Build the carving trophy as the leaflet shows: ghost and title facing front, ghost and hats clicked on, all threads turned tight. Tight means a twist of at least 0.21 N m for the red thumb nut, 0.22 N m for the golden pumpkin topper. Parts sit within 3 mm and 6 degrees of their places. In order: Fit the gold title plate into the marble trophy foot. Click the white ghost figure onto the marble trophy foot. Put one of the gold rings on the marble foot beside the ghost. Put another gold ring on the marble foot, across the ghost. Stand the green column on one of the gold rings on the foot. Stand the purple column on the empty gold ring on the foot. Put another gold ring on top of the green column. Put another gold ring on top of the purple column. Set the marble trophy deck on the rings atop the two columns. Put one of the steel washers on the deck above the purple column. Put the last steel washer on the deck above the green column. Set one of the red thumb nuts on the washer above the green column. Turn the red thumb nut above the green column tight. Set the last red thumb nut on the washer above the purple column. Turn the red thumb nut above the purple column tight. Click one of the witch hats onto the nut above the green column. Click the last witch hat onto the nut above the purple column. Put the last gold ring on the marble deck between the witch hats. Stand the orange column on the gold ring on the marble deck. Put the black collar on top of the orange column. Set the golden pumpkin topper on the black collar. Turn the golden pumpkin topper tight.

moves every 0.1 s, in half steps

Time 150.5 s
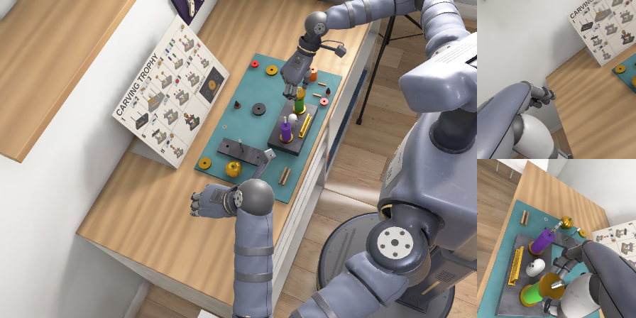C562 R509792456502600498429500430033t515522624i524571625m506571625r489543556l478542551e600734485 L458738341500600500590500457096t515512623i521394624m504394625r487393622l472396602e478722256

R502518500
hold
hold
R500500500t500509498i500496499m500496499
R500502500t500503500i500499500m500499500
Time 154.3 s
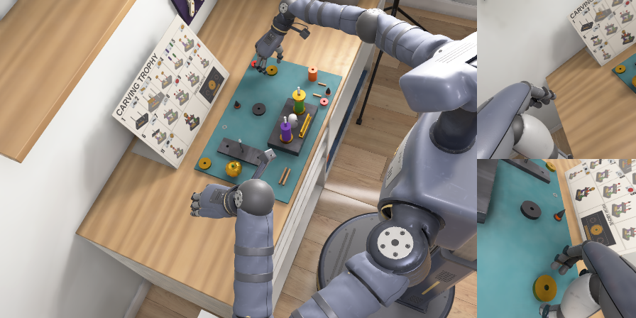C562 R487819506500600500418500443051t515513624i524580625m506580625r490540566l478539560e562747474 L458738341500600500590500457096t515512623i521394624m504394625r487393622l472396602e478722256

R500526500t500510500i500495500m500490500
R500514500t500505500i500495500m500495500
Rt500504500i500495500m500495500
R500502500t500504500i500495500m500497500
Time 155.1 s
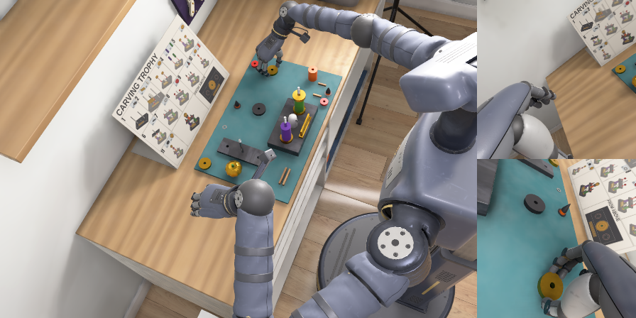C562 R487823506500600500418500443034t515522624i524571625m506571625r490540566l478539559e558748472 L458738341500600500590500457096t515512623i521394624m504394625r487393622l472396602e478722256

R500498500t502520495i499490498m500490497r500500497l501501497
R500474498t502521495i498489498m500489497r500500497l501500497
R501446492t501516497i499491498m500492498r500500497
R504424474500498500500t501511498i499493499m500494499r500500497l500500498e569474539
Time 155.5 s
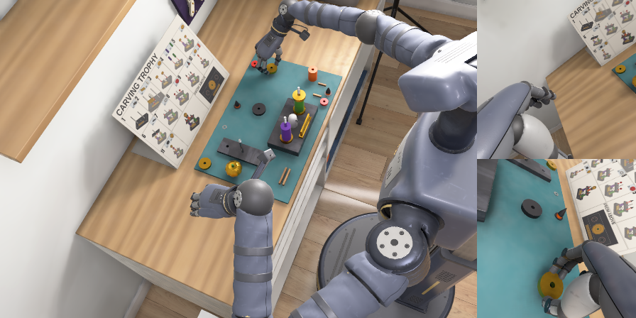C562 R487817505500600500418500443032t515523624i524571625m506570625r490540562l479540556e564747475 L458738341500600500590500457096t515512623i521394624m504394625r487393622l472396602e478722256

R508414452500494500500t501509498i499495499m500496499r500500497l500500498e573468540
R509418433498494500500t501508498i499496499l500500498e570470531
R510426417498494500500r500501497l500501498e560474525
R511434409498494500500l500501498e553476518
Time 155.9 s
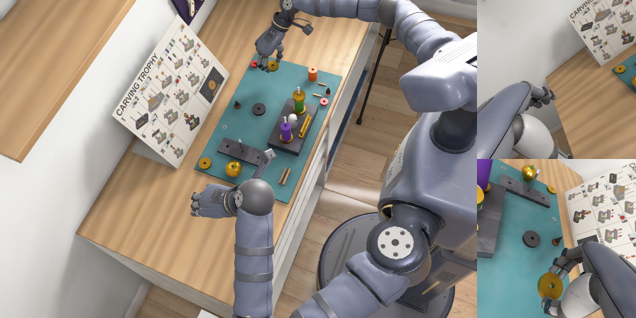C562 R489800492500600501420501440034t515522624i524571625m506570625r490540559l479540553e579741482 L458738341500600500590500457096t515512623i521394624m504394625r487393622l472396602e478722256

R511440403498492500500t501512498i499494499m500494498e543478513
R512446401t501516497i499492499m500493498r500501499l500501499
R512450399500494500500t501517496i499491498m500492497l500501499
R512456397500492500500t501516497i499492498r500501499
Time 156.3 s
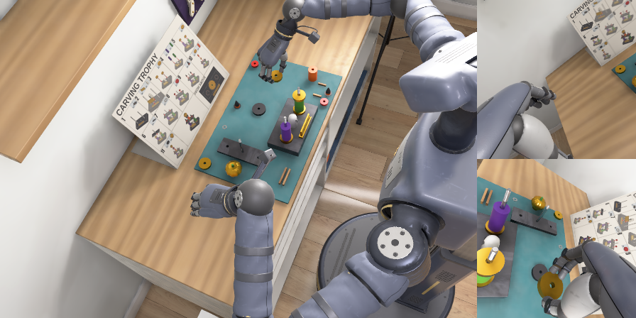C562 R491788471500600501423501436033t515523624i524571626m506570625r490541557l478541551e586736485 L458738341500600500590500457096t515512623i521394624m504394625r487393622l472396602e478722256

R512460395498492500500t501513497i499493498m500494498r500501499
R512464395498494500500t501510498i499495499m500495499
R512468395498494500500t501508498i499496499m500497499r499502499
R512474395498494500500t500508499e484498499
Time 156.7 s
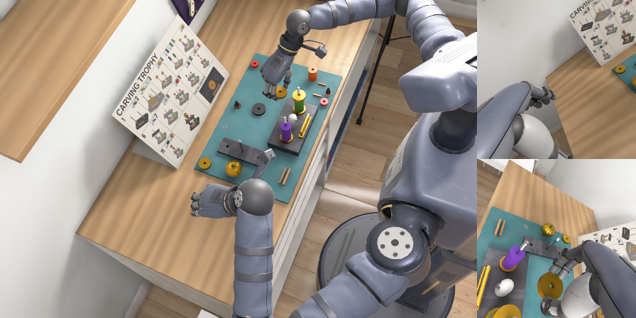C562 R494781448500600500426500432033t515522624i524571625m506570625r490542556l478542551e586735485 L458738341500600500590500457096t515512623i521394624m504394625r487393622l472396602e478722256

R512482399500494500500e478498498
R510494421500494500500t501511498i500494499m500495499
R506506446t501512498 L500500500
R504508474
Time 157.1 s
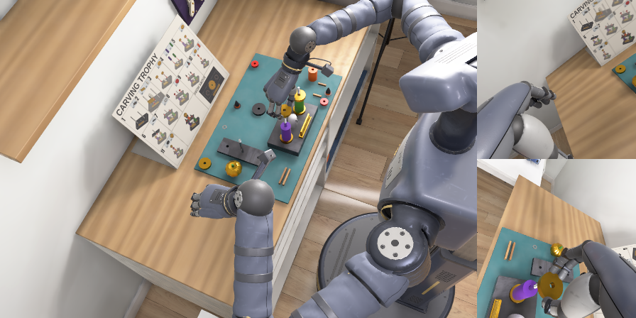C562 R496779431500600501429500430033t515522624i524571625m506570625r489543556l478542551e582736484 L458738341500600500590500457096t515512623i521394624m504394625r487393622l472396602e478722256

Rt501510498i499495499
Rt501509498
R500500500t501508499i499496499m500496499
Rt501507499
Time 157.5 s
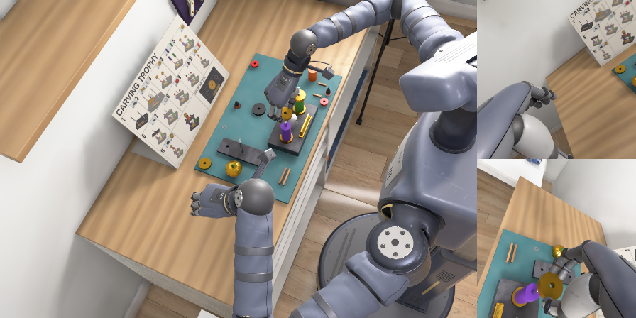C562 R496779430500600500429500430033t515522624i524571625m506570625r489543556l478542551e582736484 L458738341500600500590500457096t515512623i521394624m504394625r487393622l472396602e478722256

R498508500r500500501
R498516500
R498514500t501508499
R500506500
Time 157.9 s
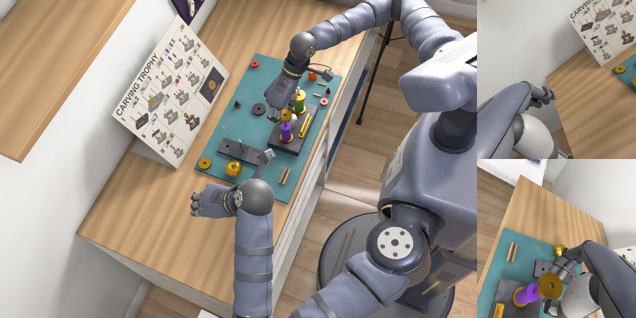C562 R496782430500600500429500430034t515522624i524571625m506570625r490543557l478542551e582737484 L458738341500600500590500457096t515512623i521394624m504394625r487393622l472396602e478722256

hold
hold
R500506500
R500516500
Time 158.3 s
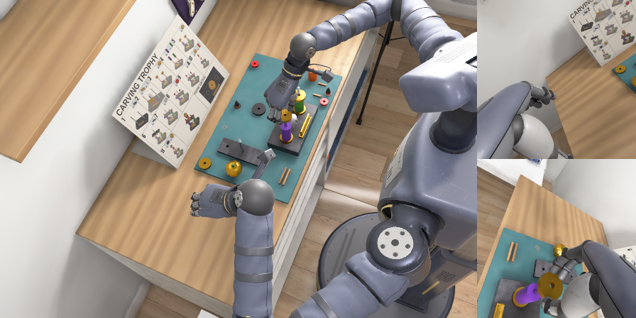C562 R496782430500600500429500430034t515522625i524571625m506570625r490543557l478542551e582738484 L458738341500600500590500457096t515512623i521394624m504394625r487393622l472396602e478722256

R500540500
R500560500
R500556498t500507499i499497500m500497499r500499501l501500501
R500538500
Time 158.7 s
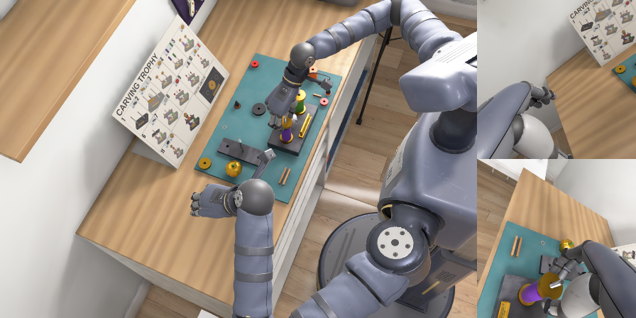C562 R496793430500600500429500430034t515522625i524571625m506570625r490543557l478542551e582741483 L458738341500600500590500457096t515512623i521394624m504394625r487393622l472396602e478722256

R500518500
hold
Rt500506499i500497499m500497499l500499501
Rm500498499r500500501
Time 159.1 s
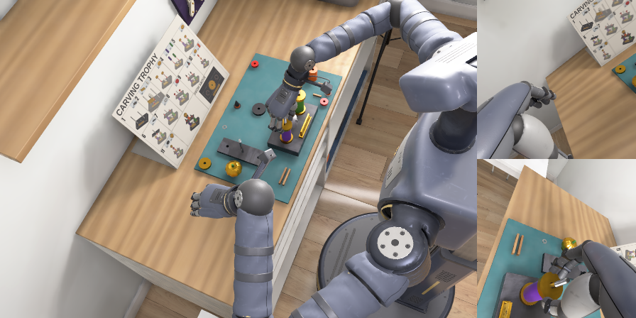C562 R496795430500600500429500430034t515522625i524571626m506570625r490542558l478541552e583742482 L458738341500600500590500457096t515512623i521394624m504394625r487393622l472396602e478722256

Rt500504499i500498499
R500500500t500501500i500499500m500499500l500501500
R500502500t500499500i500501500m500501500r500500499l500501499
Rt500498500i500502500m500502500
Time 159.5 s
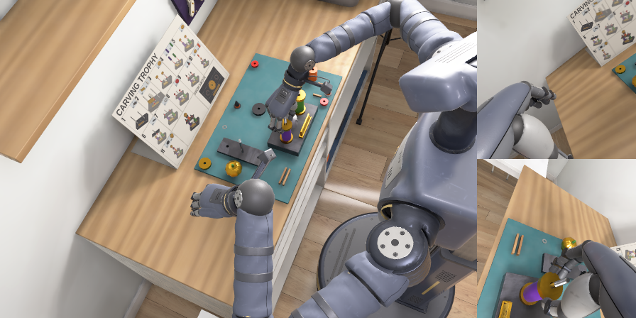C562 R496795430500600500429500430036t515520625i524571625m506571625r490542558l478541552e583742482 L458738341500600500590500457096t515512623i521394624m504394625r487393622l472396602e478722256

Rt500497500i499504500m500504500
Rt500496500i499505500m500505500
Rt500494500i500507500m500507500r500498503l501498503
Rt500496500i500505500r500497504l500499503
